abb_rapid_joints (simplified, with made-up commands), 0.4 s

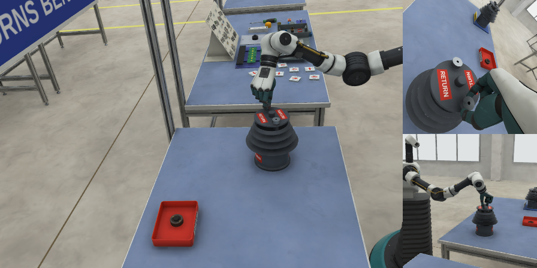R joints 58 35 64 54 -100 -46, 588 -440 226, 0 0 -100, 76 66 0, 10, tips 14 30 124, 15 66 125, 7 45 63, -10 43 56, -22 41 51. Torso joints 348. Base. Camera 1152 620 923, -22 -80 -56, -93 34 -12
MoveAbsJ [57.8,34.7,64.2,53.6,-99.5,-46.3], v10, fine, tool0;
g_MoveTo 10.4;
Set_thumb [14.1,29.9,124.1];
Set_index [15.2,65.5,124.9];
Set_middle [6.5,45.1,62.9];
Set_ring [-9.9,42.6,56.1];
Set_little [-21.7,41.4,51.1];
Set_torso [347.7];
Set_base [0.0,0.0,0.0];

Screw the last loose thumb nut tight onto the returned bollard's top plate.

MoveAbsJ [48.4,34.8,79.4,44.0,-92.9,-19.3], v200, fine, tool0;
g_MoveTo 0.0;
Set_thumb [17.1,42.9,120.1];
Set_index [17.0,52.9,121.7];
Set_middle [6.6,44.7,63.2];
Set_ring [-10.0,42.9,56.0];
Set_little [-21.3,41.4,51.0];
